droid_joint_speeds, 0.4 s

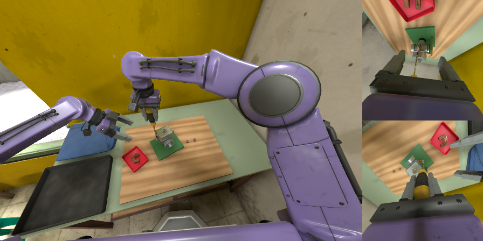R joints 134 -12 52 64 -1 -94 84, 490 96 275, 0 0 -100, 5 100 0, 30. L joints 105 73 76 109 -34 -74 -34, 487 211 199, 9 -64 -77, 99 14 0, 85. Torso joints 687. Base. Camera 128 -5 642, 67 -4 -74, -7 -100 0

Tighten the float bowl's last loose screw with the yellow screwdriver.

[0.16, -0.10, -0.22, 0.05, 0.25, 0.10, 2.06, 1.00, 0.01, 0.00, 0.00, 0.00, 0.00, -0.01, 0.01, 0.09, -0.002, 0.000, 0.000, 0.000]
